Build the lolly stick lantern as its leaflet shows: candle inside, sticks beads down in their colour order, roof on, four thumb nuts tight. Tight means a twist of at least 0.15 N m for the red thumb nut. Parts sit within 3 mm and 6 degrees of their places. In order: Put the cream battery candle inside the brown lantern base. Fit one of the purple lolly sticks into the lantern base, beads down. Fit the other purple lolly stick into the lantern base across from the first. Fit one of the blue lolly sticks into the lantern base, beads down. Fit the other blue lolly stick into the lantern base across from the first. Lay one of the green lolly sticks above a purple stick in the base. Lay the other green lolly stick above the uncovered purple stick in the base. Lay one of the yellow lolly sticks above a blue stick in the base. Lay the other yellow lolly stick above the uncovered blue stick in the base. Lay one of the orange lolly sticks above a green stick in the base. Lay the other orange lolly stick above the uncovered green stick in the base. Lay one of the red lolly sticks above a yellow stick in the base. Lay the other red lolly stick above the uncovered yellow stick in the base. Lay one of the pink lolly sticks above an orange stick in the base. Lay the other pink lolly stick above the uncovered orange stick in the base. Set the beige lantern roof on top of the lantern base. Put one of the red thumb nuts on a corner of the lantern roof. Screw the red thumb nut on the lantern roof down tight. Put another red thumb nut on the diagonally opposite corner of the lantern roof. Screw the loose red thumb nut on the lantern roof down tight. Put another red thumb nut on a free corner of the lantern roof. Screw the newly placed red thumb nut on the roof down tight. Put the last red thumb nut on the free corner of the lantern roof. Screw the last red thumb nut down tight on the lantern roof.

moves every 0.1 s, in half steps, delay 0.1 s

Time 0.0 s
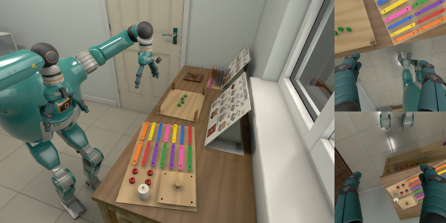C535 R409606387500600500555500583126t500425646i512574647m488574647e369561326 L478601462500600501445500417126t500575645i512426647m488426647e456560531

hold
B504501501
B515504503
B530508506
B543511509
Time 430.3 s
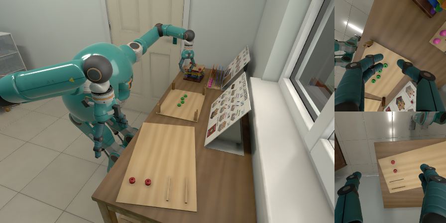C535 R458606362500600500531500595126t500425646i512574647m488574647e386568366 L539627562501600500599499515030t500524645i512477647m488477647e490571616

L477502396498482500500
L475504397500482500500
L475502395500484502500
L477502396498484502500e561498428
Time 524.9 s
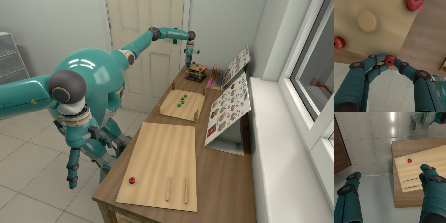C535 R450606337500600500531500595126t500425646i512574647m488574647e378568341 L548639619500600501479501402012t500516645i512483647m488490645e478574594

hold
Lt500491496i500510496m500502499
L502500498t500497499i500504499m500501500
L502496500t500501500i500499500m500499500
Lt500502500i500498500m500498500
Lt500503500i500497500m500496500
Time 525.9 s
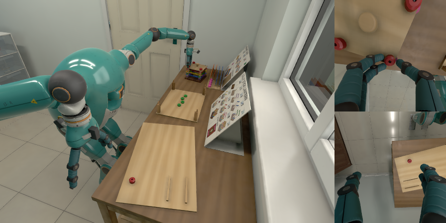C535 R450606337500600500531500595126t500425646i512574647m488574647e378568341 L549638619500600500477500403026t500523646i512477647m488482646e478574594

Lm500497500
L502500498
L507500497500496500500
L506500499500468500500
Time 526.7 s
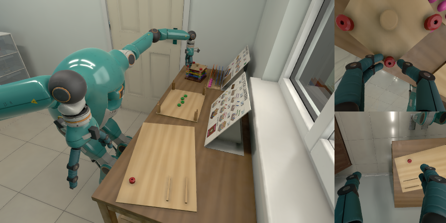C535 R450606337500600500531500595126t500425646i512574647m488574647e378568341 L550638619500600500521500402030t500524646i512477647m488477646e479576594

Lt500495500i500505500
L500500500500496500500t500495500i500505500m500505500
Lt500495500i500501500
Lt500497499i500503499m500503499
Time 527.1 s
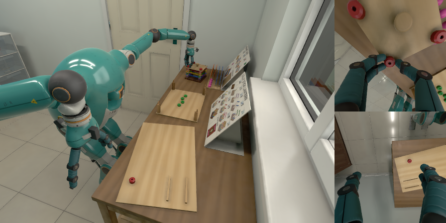C535 R450606337500600500531500595126t500425646i512574647m488574647e378568341 L550638619500600500547500411018t500519646i512483647m488484647e479576594

Lt500489495i500510496m500510496
Lt500485493i500513495m500514495
Lt500487494i500511496m500512495
L500500500t500486494i500511496m500513495
Lt500484493i500512496m500515495
Lt500482492i500514495m500516494
L500502500
L500504500500508500500i500513495
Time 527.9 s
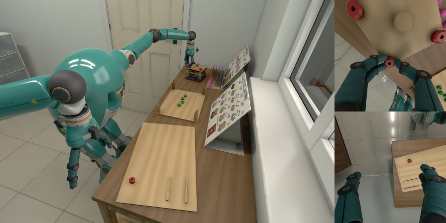C535 R450606337500600500531500595126t500425646i512574647m488574647e378568341 L550639619500600500546500411014t500516645i512485646m488485646e479576594

L500506500500520500500
L500506500500526500500
L500506500500528500500
L500506500500528500500
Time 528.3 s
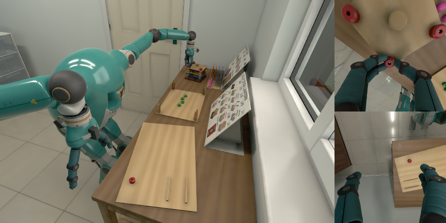C535 R450606337500600500531500595126t500425646i512574647m488574647e378568341 L550639619501600500537500407013t500516645i512486646m488486646e479576594

L500506500500528500500t500484493i500512496m500513495
L502504500500528500500
L502504500500528500500
L502504500500520500500i500512495m500511496
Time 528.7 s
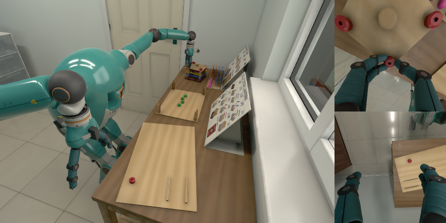C535 R450606337500600500531500595126t500425646i512574647m488574647e378568341 L550639619500600500515500401013t500516645i512485646m488487646e479576594

hold
Lt500484493m500510496
hold
L502504500498502500500
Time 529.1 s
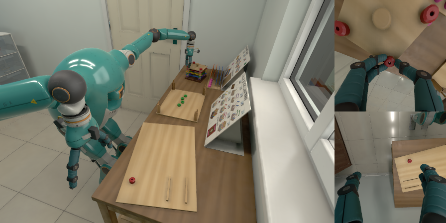C535 R450606337500600500531500595126t500425646i512574647m488574647e378568341 L550639619500600501507500400013t500516645i512485646m488487646e479576594

L502504500498512500500
L504504501500524500500
L504504501500530500500
L502504498500532500500
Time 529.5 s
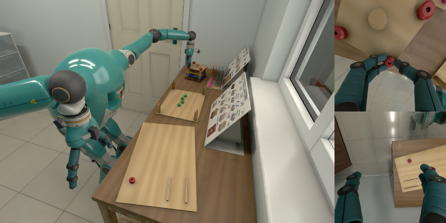C535 R450606337500600500531500595126t500425646i512574647m488574647e378568341 L550639619500600500499500400013t500516645i512485646m488488645e479576594

L502504498500534500500t500483492i500515494
L502504498500532498500
L504504499500522498500t500483492i500518493
hold
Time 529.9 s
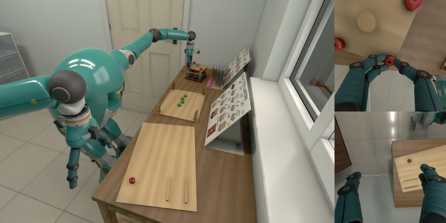C535 R450606337500600500531500595126t500425646i512574647m488574647e378568341 L549639619500600501474501403012t500516644i512483646m488491645e479576594

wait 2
L502500500t500489496i500512497m500504499
L502498500t500498500i500502500m500501500
Lt500501500i500499500m500499500
Lt500502500i500498500m500497500
Lt500503499i500497499m500496499
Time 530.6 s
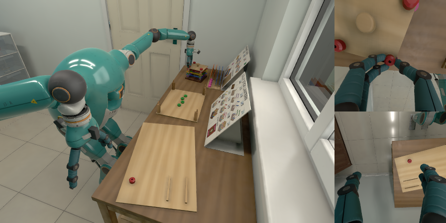C535 R450606337500600500531500595126t500425646i512574647m488574647e378568341 L550639619500600501472501404014t500517645i512482647m488490645e479576594

Lt500505499i500495499m500491500
Lt500506500i500495500m500488501
Lt500504501i500497501m500487502
L502498498m500493502
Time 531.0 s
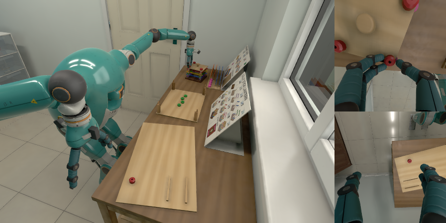C535 R450606337500600500531500595126t500425646i512574647m488574647e378568341 L550639619501600500472501404022t500521644i512479646m488485645e479576594

L506496499498498502500m500498501
L506498499498470502500
L502504498500434502500
L500502498500414500500
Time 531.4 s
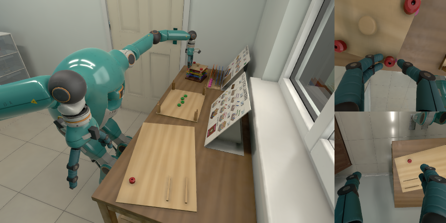C535 R450606337500600500531500595126t500425646i512574647m488574647e378568341 L551638619500600499481499402030t500524645i512477647m488476647e480579594

L502500500500412500500t500498500i500503500m500502500
L502498502500440500500t500490500i500506500m500510500
Lt500495500
Lt500495500i500506500m500505500
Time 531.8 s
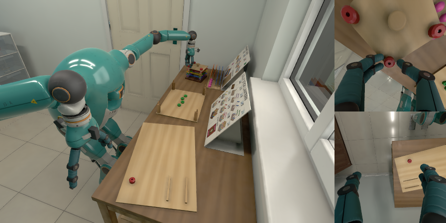C535 R450606337500600500531500595126t500425646i512574647m488574647e378568341 L551638619500600500538500407026t500521645i512479647m488479647e480579594

L500500500500500500500t500501500i500506500m500501500
Lt500492497i500505498m500506498
Lt500484493i500510495m500512495
hold
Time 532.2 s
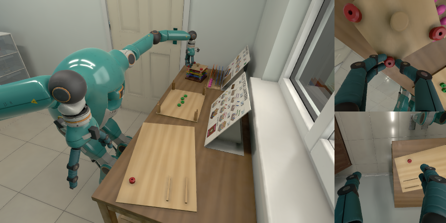C535 R450606337500600500531500595126t500425646i512574647m488574647e378568341 L551638619500600500539500408018t500518646i512484647m488483647e480579594

Li500508497m500512496
Lt500484494i500509497m500514495
L500500500t500481492i500512496m500516494
Lt500479491i500514495m500518493
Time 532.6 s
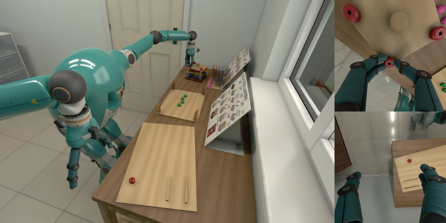C535 R450606337500600500531500595126t500425646i512574647m488574647e378568341 L551639619500600500539500408014t500516645i512486646m488484646e480579594

L500502500t500480491i500513495
L500504500500508500500t500481491i500512495m500517493
L498506500500520500500
L500506500500526500500t500482492i500511496m500516494
L500506500500528500500
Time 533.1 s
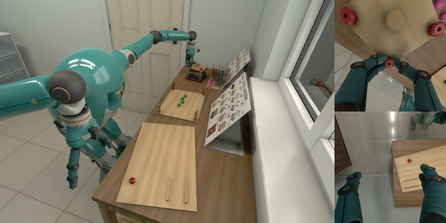C535 R450606337500600500531500595126t500425646i512574647m488574647e378568341 L551639619500600500530500404013t500515645i512486646m488485646e480579594

L500506500500528500500
L500504500500528500500
L500504500500528500500
L502504500500528500500t500483493m500513495
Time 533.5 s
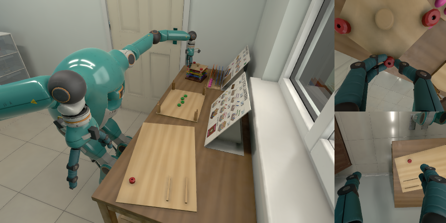C535 R450606337500600500531500595126t500425646i512574647m488574647e378568341 L551639619500600500510500400013t500515645i512485646m488486646e480579594

L502504500500520500500
L502504500498510500500
Lm500511496
Lt500484493
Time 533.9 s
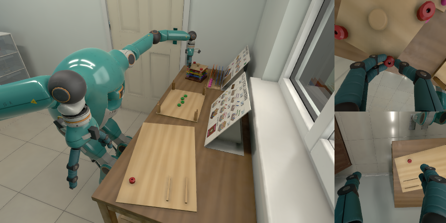C535 R450606337500600500531500595126t500425646i512574647m488574647e378568341 L551639619500600500499500400013t500516645i512485646m488487646e480579594

Lm500510496
L502504500500512500500
L502504500500526500500
L502504498500532500500
L504504499500532500500
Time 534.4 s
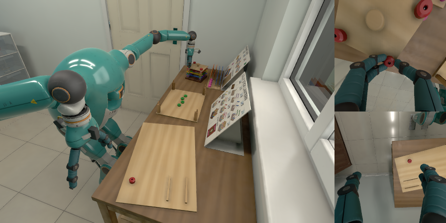C535 R450606337500600500531500595126t500425646i512574647m488574647e378568341 L551639619500600500491500400013t500516645i512484646m488487646e480579594

L504504499498532498500
L502504498498532500500t500483492i500515494m500507497
L502504498500522500500
L503504496500510500500
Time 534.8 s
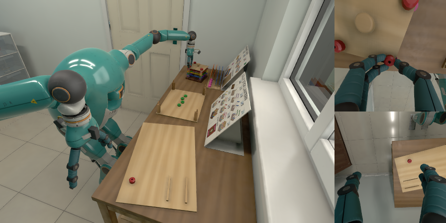C535 R450606337500600500531500595126t500425646i512574647m488574647e378568341 L550639619500600500468500405012t500515645i512483646m488490645e480579595

hold
Li500518494
Lt500485494i500516495
L502500498t500494497i500507498m500502499
L502498500t500501500i500499500m500499500
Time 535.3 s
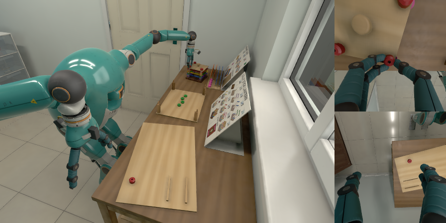C535 R450606337500600500531500595126t500425646i512574647m488574647e378568341 L550639619500600501465500406011t500515644i512482646m488490644e480579594

Lt500502500i500498500m500498500
Lt500503500i500497500m500496500
L502498498t500503500i500496500m500495500
Lt500505500i500495500m500490501
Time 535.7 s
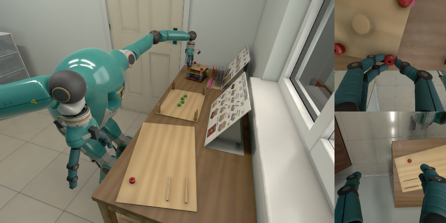C535 R450606337500600500531500595126t500425646i512574647m488574647e378568341 L550639619500600500464500407016t500518645i512480646m488489644e480579594

Lt500505500i500498500m500488501
Lt500504501m500489502
L502498498m500495501
L507498497m500500501
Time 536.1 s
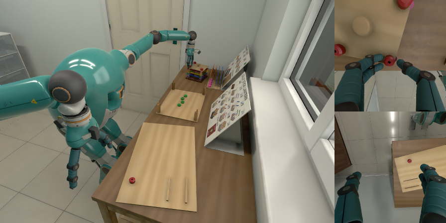C535 R450606337500600500531500595126t500425646i512574647m488574647e378568341 L551639619500600500464500407029t500523645i512477646m488477646e480579594

L507498497498474500500
L504500499498434500500
L502500500500410500500
L502500502500402502500t500499500
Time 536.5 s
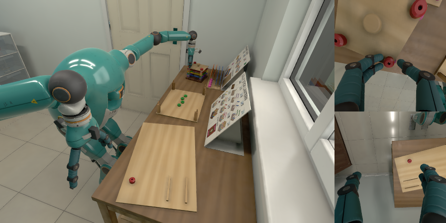C535 R450606337500600500531500595126t500425646i512574647m488574647e378568341 L552638618500600499496499400030t500524646i512477646m488477647e481581594

L502500502500428502500t500495500i500508500m500505500
L500502500500468500500i500510500
Lt500495500i500506500m500505500
Lt500495500i500505500m500505500
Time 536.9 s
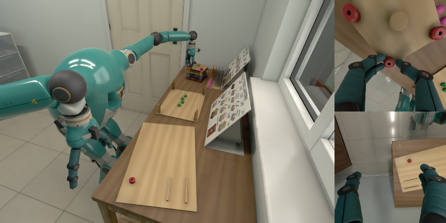C535 R450606337500600500531500595126t500425646i512574647m488574647e378568341 L552639619500600500537500407021t500520646i512483647m488481647e482581594

Lt500495500i500499500m500505500
Lt500496499i500504499m500503499
Lt500491496i500508497m500507497
Lt500487493i500513495m500510495
Lt500488495i500511496m500509497
Lt500487495i500511497m500510497
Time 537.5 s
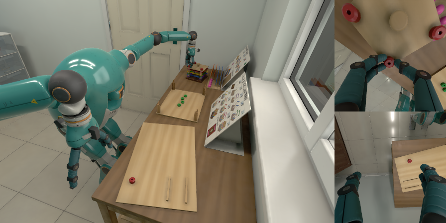C535 R450606337500600500531500595126t500425646i512574647m488574647e378568341 L552639619500600500537500407015t500516645i512485646m488484646e481581594

L500500500t500484494i500513496m500513496
Lt500482492i500515495m500515495
L500502500500506500500t500481491i500515493m500515494
L500506500500518500500t500482492i500514494m500514495
L500506500500526500500t500484493i500513495m500513495
L500504500500526500500t500486494i500511496m500511496
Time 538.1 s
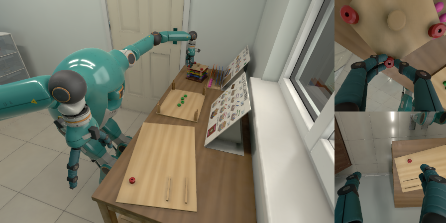C535 R450606337500600500531500595126t500425646i512574647m488574647e378568341 L552639619500600500531500405013t500516645i512486646m488485646e481581594

L500504500500528500500t500485494i500512496m500512496
L500504500500528500500m500511496
L500504500500528500500
L502504500500528500500m500509496
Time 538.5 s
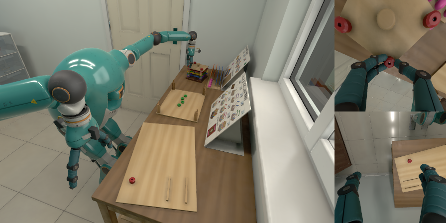C535 R450606337500600500531500595126t500425646i512574647m488574647e378568341 L552639619500600500511500401013t500516645i512486646m488486646e481581594

L502504498500522500500
Lt500485494m500507497
hold
Lt500486494m500507498
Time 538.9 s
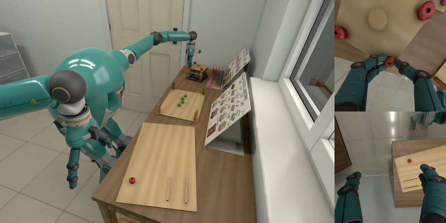C535 R450606337500600500531500595126t500425646i512574647m488574647e378568341 L552639619500600500498500400013t500516645i512485647m488487645e481581594

Li500513495
L502504498498512500500
L502504498498524500500
L504504499500530500500
L504504499500532500500
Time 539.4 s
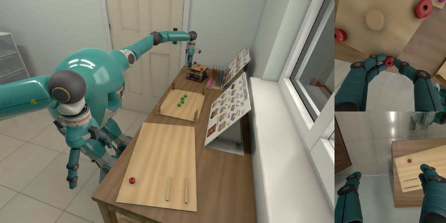C535 R450606337500600500531500595126t500425646i512574647m488574647e378568341 L552639619500600500492500400013t500516645i512484647m488487646e481581594

L502504498500534500500i500516494m500506498
L502504498500534500500
L503504496498524500500
Li500515495m500502499
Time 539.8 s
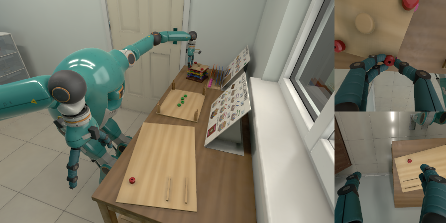C535 R450606337500600500531500595126t500425646i512574647m488574647e378568341 L552639619500600501467500406012t500516645i512483647m488489645e481581594

hold
L503504496
Lt500487495i500514495m500501500
L502502498t500494498i500507498
L502498498t500501500i500500501m500499500
L502498500t500502500i500499500m500498500
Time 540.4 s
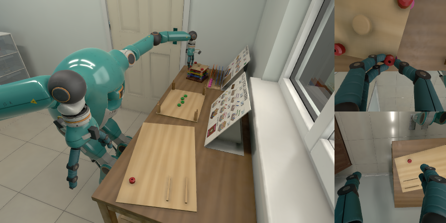C535 R450606337500600500531500595126t500425646i512574647m488574647e378568341 L552639619500600500463500407013t500516645i512482647m488490645e481581594

L500498500t500503500i500497500m500497500
Lt500503499i500496499m500495500
Lt500505500i500494500m500490501
Li500497500m500489501
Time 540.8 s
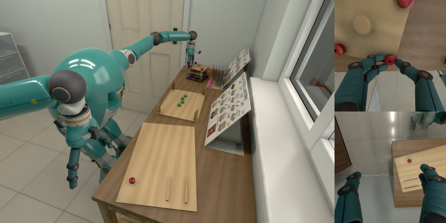C535 R450606337500600500531500595126t500425646i512574647m488574647e378568341 L552638619500600499463499407020t500520645i512479647m488486645e481581594

Lm500492501
Lt500502500
Lm500499500e501486496
Lt500501500
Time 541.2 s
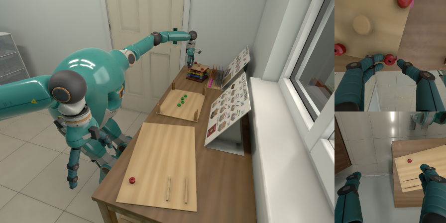C535 R450606337500600500531500595126t500425646i512574647m488574647e378568341 L552639619500600499463499407029t500523645i512477647m488477646e481581594

hold
hold
Le498492498
hold
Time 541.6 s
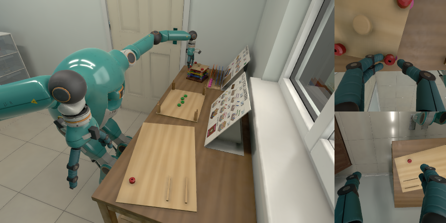C535 R450606337500600500531500595126t500425646i512574647m488574647e378569341 L552639619500600499463499407030t500524645i512477647m488477646e481580594

L502492498
L500476500
L499450496
L495422485500496500500
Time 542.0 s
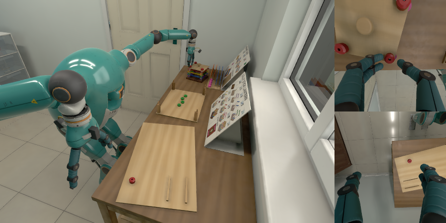C535 R450606337500600500531500595126t500425646i512574647m488574647e378568341 L552636619500600499463499407030t500524645i512477647m488477646e482578593

L490410468500490500500
L486418446500484500500
L482438425500476500500
L477464410500472500500e458456504
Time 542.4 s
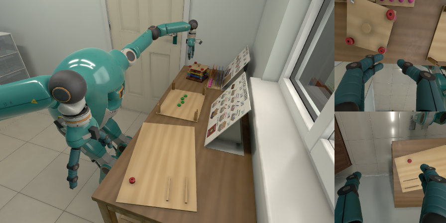C535 R450606337500600500531500595126t500425646i512574647m488574647e378568341 L550619612500600500469500405030t500524645i512477647m488477646e478571593

L473484399500470502500
L473496397498468502500
L475502397498466502500
L475502395498468500500
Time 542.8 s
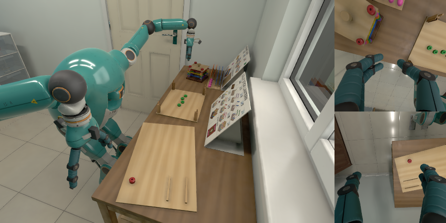C535 R450606337500600500531500595126t500425646i512574647m488574647e378569341 L544614588500600501495501400030t500524645i512477647m488477646e470563594

L473502395498468500500
L473502397498468502500
L475502397498468502500
L475504397498468500500
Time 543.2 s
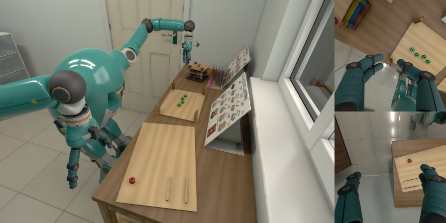C535 R450606337500600500531500595126t500425646i512574647m488574647e378569341 L538614565500600500519500402030t500524645i512477647m488477646e468560593

L475502397498466500500
L475502397498466502500
L474504399498468502500e573574490
L475504397498468502500e582576477
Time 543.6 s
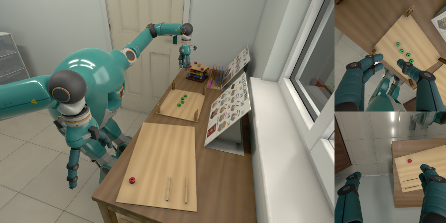C535 R450606337500600500531500595126t500425646i512574647m488574647e378569341 L533614545501600500540500408030t500524645i512477647m488477646e477568593

L475500397500468502500e587568460
L475502397500466502500e582546446
L475502397500466500500e571520440
L473502395498468500500e561496434
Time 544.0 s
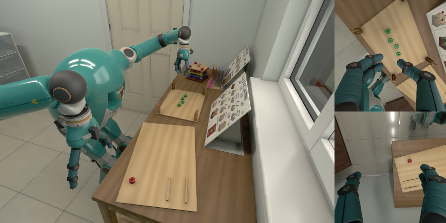C535 R450606337500600500531500595126t500425646i512574647m488574647e378568341 L527615519500600500563500423030t500524645i512477647m488477646e495582585

L473502395498468502500e554480431
L475502397498466502500e551478424
L475502397498466502500e548480420
L475502397498468500500e545484413
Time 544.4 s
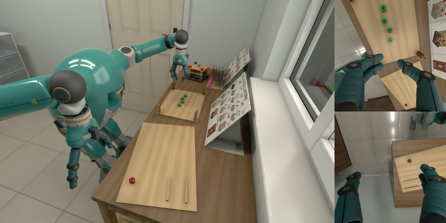C535 R450606337500600500531500595126t500425646i512574647m488574647e378569341 L521615496500600500580500440030t500524645i512477647m488477646e508579569

L473502397500468500500e539480412
L473504397500468502500e532478408
L475508397498468502500e527488403
L474514399498468500500
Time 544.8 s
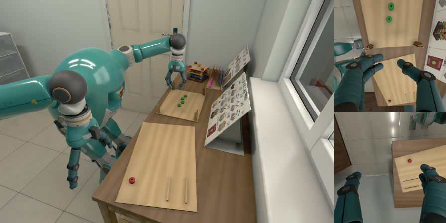C535 R450606337500600500531500595126t500425646i512574647m488574647e378568341 L515616474500600501592500462030t500524645i512477647m488477646e516575549

L474518399498468500500
L476526402498470500500
L476532402498470500500
L476536404498470500500
